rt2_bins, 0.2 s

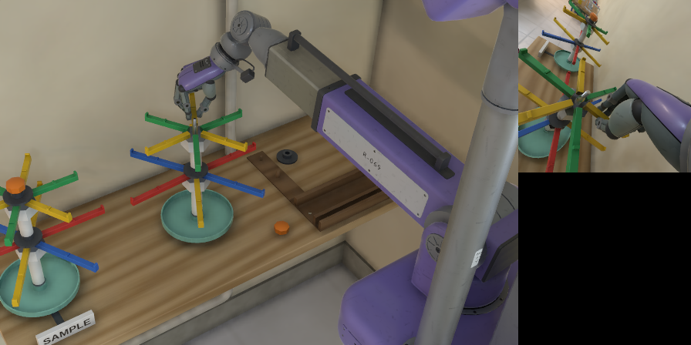R 708 151 283, 6 3 -100, 41 91 5, 7, tips 15 37 122, 24 59 122, 6 58 123, -8 28 65, -17 31 57. Base. Camera -457 808 1297, 61 -44 -66, -56 -83 3

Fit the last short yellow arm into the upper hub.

0 128 128 126 128 127 128 255 128 128 128 128 128 128 128 128 128 128 128 128 128 128 128 128 128 128
